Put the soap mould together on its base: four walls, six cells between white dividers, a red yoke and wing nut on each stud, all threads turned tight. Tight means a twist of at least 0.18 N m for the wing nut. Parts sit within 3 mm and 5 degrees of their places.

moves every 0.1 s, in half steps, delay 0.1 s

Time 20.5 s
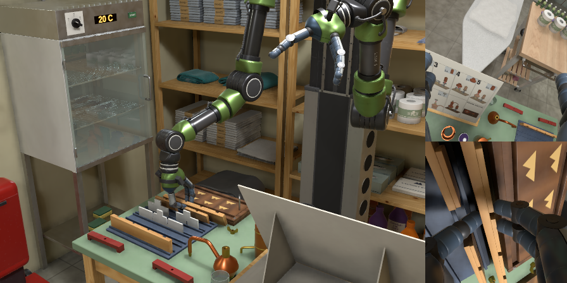C521 R475698629539587529556452568011t500478644i512505645m488506646e528608673 L550556517453559434412472538126t500575645i512426647m488426647e610605583

R505494507t500512496i500491496m500490495
R507492507
R507494507
R505494507
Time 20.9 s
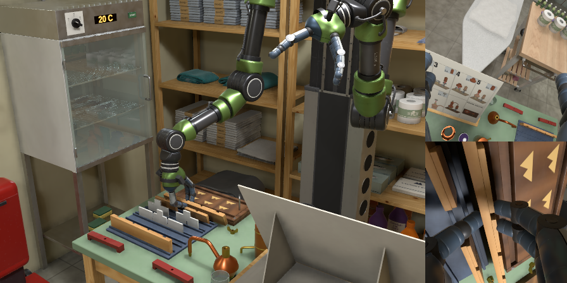C521 R476697630539587529556453568009t500479644i512505645m488506645e529608674 L550556517453559434412472538126t500575645i512426647m488426647e610605583

hold
hold
R504498502
hold
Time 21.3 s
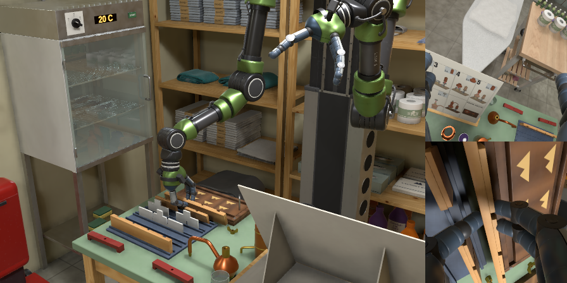C521 R476697630539588529556453568009t500479644i512505645m488506646e529608674 L550556517453559434412472538126t500575645i512426647m488426647e610605583

hold
R502498502491498507500
R502494502481496514500
R505486507474496520500
